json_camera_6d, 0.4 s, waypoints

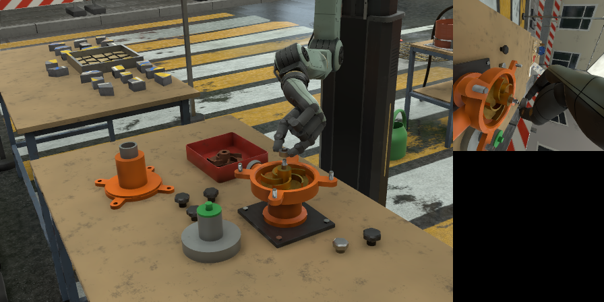R 134 -8 1154, -55 78 -30, 71 24 -66, 10, tips 20 35 148, 21 76 150, 8 53 78, -13 50 69. Base. Camera 1440, -5 -91 -41
{"arm": {"position": [0.134, -0.008, 1.154], "rotation": [0.442, 0.578, 0.686, 0.711, 0.240, -0.661], "gripper": 0.010, "thumb": [0.020, 0.035, 0.148], "index": [0.021, 0.076, 0.150], "middle": [0.008, 0.053, 0.078], "ring": [-0.013, 0.050, 0.069]}, "base": [0.000, 0.000, 0.000]}

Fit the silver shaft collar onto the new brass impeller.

{"arm": {"position": [0.135, -0.002, 1.158], "rotation": [0.443, 0.577, 0.686, 0.711, 0.240, -0.661], "gripper": 0.000, "thumb": [0.020, 0.041, 0.147], "index": [0.021, 0.072, 0.149], "middle": [0.008, 0.053, 0.078], "ring": [-0.013, 0.051, 0.070]}, "base": [0.000, 0.000, 0.000]}
